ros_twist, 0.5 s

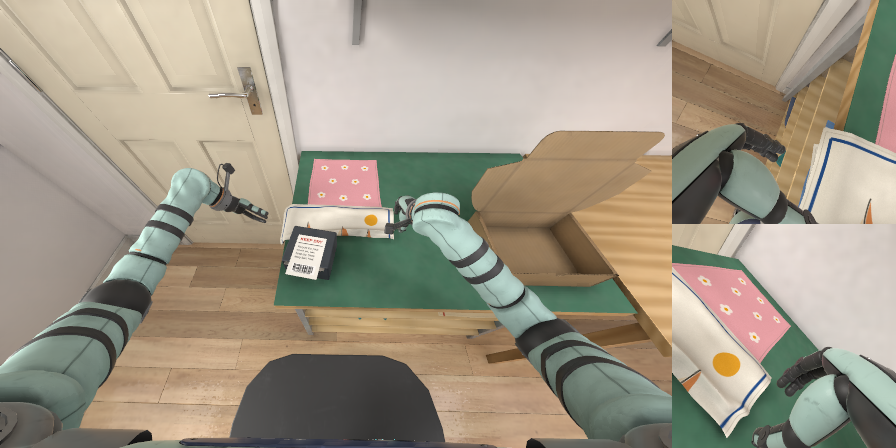R 513 -167 82, 10 0 -99, 99 0 10, 45, tips 12 11 105, 18 68 105, 3 68 106. L 559 228 37, -15 -89 -43, -44 -33 83, 80, tips 13 6 104, 17 -86 105, 3 -86 105. Base. Camera 139 2 576, 59 1 -81, 2 -100 0

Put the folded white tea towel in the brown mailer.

right_twist: {linear: {x: 0.000, y: 0.000, z: 0.000}, angular: {x: 0.00, y: 0.00, z: 0.00}}
right_gripper: {position: 0.045}
right_thumb: {thumb_x: 0.000, thumb_y: 0.000, thumb_z: 0.000}
right_index: {index_x: 0.000, index_y: 0.000, index_z: 0.000}
right_middle: {middle_x: 0.000, middle_y: 0.000, middle_z: 0.000}
left_twist: {linear: {x: 0.009, y: 0.003, z: -0.044}, angular: {x: -0.45, y: 0.41, z: 0.37}}
left_gripper: {position: 0.080}
left_thumb: {thumb_x: 0.000, thumb_y: 0.000, thumb_z: 0.000}
left_index: {index_x: 0.000, index_y: 0.000, index_z: 0.000}
left_middle: {middle_x: 0.000, middle_y: 0.000, middle_z: 0.000}
cmd_vel: {linear: {x: 0.000, y: 0.000}, angular: {z: 0.000}}
